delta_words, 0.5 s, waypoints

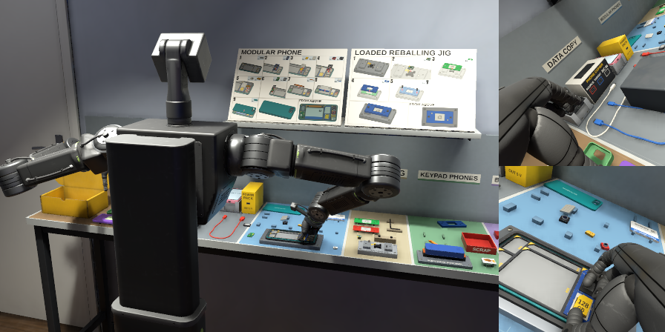R 174 645 1420, -36 93 10, 27 0 96, 16, tips 14 19 90, 14 59 92, 6 37 60, -8 35 53, -19 34 47. L -487 496 1586, 33 94 5, -72 29 -64, 81, tips 13 10 103, 18 -89 104, 3 -89 105, -11 -90 102, -24 -88 86. Base. Camera 667, 0 26 96, 100 0 0

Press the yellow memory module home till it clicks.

R left 2 up 18 near 9 tipnear 1 open 23t499485506i498515505m500500503r500499503l501499503 L tipaway 0 B500500500
